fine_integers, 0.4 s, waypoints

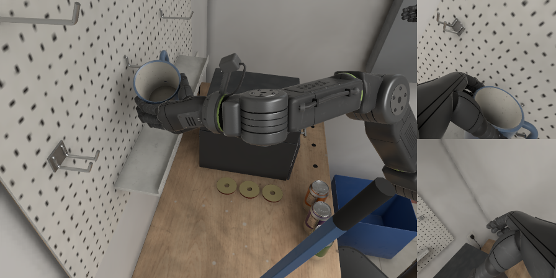R 366 -102 573, 37 86 -35, 92 -39 1, 81, tips 13 -10 103, 18 89 104, 3 90 105, -11 90 102, -24 88 86. L 390 722 622, 98 -13 -12, -9 -95 29, 73, tips 12 6 104, 17 -81 105, 3 -79 105, -11 -75 102, -23 -74 92. Camera -29 914 953, 58 -41 -70, -56 -83 2
36639,-10211,57283,-18065,-11985,-12612,8060,1253,-1035,10329,1775,8898,10427,330,8962,10528,-1055,8990,10218,-2361,8786,8575,38956,72220,62230,21546,1831,18653,7312,1196,607,10441,1697,-8062,10492,300,-7868,10524,-1072,-7517,10229,-2282,-7405,9163

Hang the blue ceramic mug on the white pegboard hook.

36615,-10271,57284,-18053,-11977,-12630,8060,1252,-1034,10329,1776,8898,10428,330,8961,10529,-1056,8989,10218,-2362,8785,8576,40826,73351,59707,18346,2487,19652,5826,1442,-3295,10446,1673,-5170,10297,380,-6529,10365,-994,-6923,10235,-2284,-7406,9162
